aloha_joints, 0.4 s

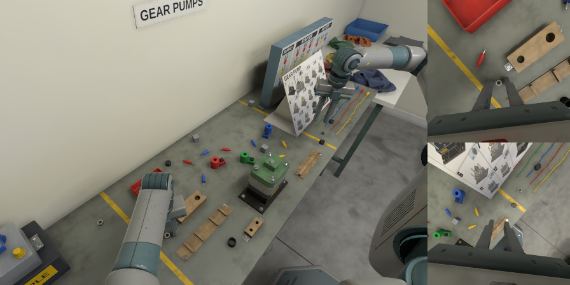R joints 102 74 -95 130 -83 93 -64, 438 -382 172, 0 0 -100, -87 -50 0, 30. L joints 82 52 -95 100 83 -80 20, 599 329 13, 0 0 -100, -49 -87 0, 34. Torso joints 716. Base. Camera 271 525 777, 45 -56 -69, -76 -65 4
[1.425, 0.914, -1.651, 1.754, 1.445, -1.391, 0.344, 0.27, 1.778, 1.289, -1.650, 2.264, -1.456, 1.624, -1.116, 0.23, 0.716, 0.000, 0.000, 0.000]

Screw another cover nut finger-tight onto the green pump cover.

[1.425, 0.914, -1.651, 1.754, 1.446, -1.391, 0.344, 0.00, 1.778, 1.288, -1.650, 2.264, -1.456, 1.624, -1.116, 0.23, 0.716, 0.000, 0.000, 0.000]
